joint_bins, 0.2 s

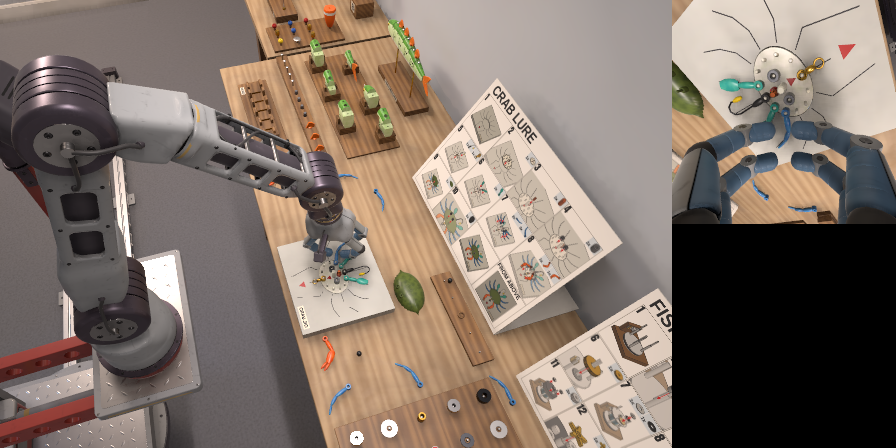R joints -1 7 126 6 36 -155, 759 21 43, 18 6 -98, -86 49 -13, 14, tips 18 -16 131, 18 15 131, -18 15 131, -18 -15 131. Torso joints 242. Camera 577 -514 929, 18 55 -82, 95 -30 1

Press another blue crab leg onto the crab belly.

135 126 127 119 132 185 34 128 128 128 128 128 128 128 128 128 128 128 128 128
